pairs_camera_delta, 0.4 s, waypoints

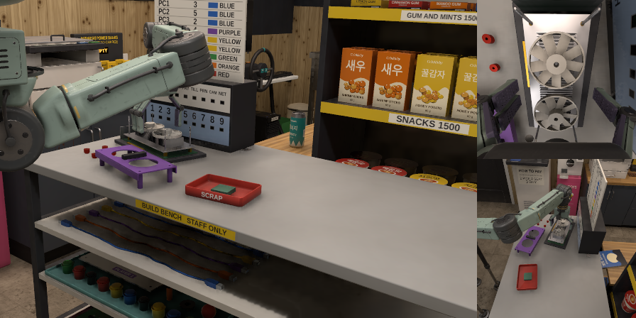R -218 -86 1435, -4 96 29, 78 -15 61, 112. Base. Camera 400, 4 -96 -29

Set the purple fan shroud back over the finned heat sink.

position x=-7 y=-39 z=-80 rotation rx=+1.1 ry=-30.3 rz=-9.3 grip=-45
